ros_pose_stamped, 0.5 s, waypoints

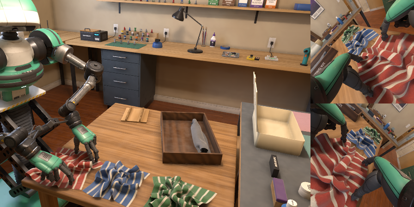R 515 -257 756, 5 4 -100, 96 27 6, 96, tips 15 -12 123, 24 106 124, 6 106 126, -10 40 67, -21 39 60. L 518 -92 756, 6 -3 -100, -99 16 -6, 96, tips 15 12 123, 24 -105 124, 6 -106 126, -10 -40 66, -21 -39 59. Base. Camera 1129 -771 1425, -35 84 -42, 91 41 4
right_pose: {position: {x: 0.5153, y: -0.2568, z: 0.7558}, orientation: {x: 0.605, y: 0.796, z: 0.030, w: 0.009}}
right_gripper: {position: 0.0960}
right_thumb: {thumb_x: 0.0151, thumb_y: -0.0124, thumb_z: 0.1229}
right_index: {index_x: 0.0238, index_y: 0.1060, index_z: 0.1239}
right_middle: {middle_x: 0.0063, middle_y: 0.1065, middle_z: 0.1256}
right_ring: {ring_x: -0.0099, ring_y: 0.0400, ring_z: 0.0665}
right_little: {little_x: -0.0213, little_y: 0.0394, little_z: 0.0599}
left_pose: {position: {x: 0.5177, y: -0.0917, z: 0.7562}, orientation: {x: -0.647, y: 0.761, z: -0.030, w: 0.011}}
left_gripper: {position: 0.0960}
left_thumb: {thumb_x: 0.0149, thumb_y: 0.0124, thumb_z: 0.1229}
left_index: {index_x: 0.0237, index_y: -0.1052, index_z: 0.1245}
left_middle: {middle_x: 0.0063, middle_y: -0.1057, middle_z: 0.1256}
left_ring: {ring_x: -0.0099, ring_y: -0.0403, ring_z: 0.0664}
left_little: {little_x: -0.0209, little_y: -0.0392, little_z: 0.0595}
base: {forward: 0.0000, left: 0.0000, turn_left: 0.000}

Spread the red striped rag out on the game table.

right_pose: {position: {x: 0.4967, y: -0.2611, z: 0.7544}, orientation: {x: 0.605, y: 0.796, z: 0.031, w: 0.009}}
right_thumb: {thumb_x: 0.0155, thumb_y: -0.0124, thumb_z: 0.1229}
right_index: {index_x: 0.0239, index_y: 0.1060, index_z: 0.1238}
right_middle: {middle_x: 0.0063, middle_y: 0.1064, middle_z: 0.1256}
right_ring: {ring_x: -0.0098, ring_y: 0.0400, ring_z: 0.0667}
right_little: {little_x: -0.0215, little_y: 0.0392, little_z: 0.0598}
left_pose: {position: {x: 0.4991, y: -0.0894, z: 0.7546}, orientation: {x: -0.647, y: 0.762, z: -0.030, w: 0.011}}
left_thumb: {thumb_x: 0.0152, thumb_y: 0.0125, thumb_z: 0.1231}
left_index: {index_x: 0.0238, index_y: -0.1063, index_z: 0.1244}
left_middle: {middle_x: 0.0063, middle_y: -0.1059, middle_z: 0.1255}
left_ring: {ring_x: -0.0098, ring_y: -0.0404, ring_z: 0.0661}
left_little: {little_x: -0.0209, little_y: -0.0395, little_z: 0.0586}
base: {forward: 0.0000, left: 0.0002, turn_left: 0.000}
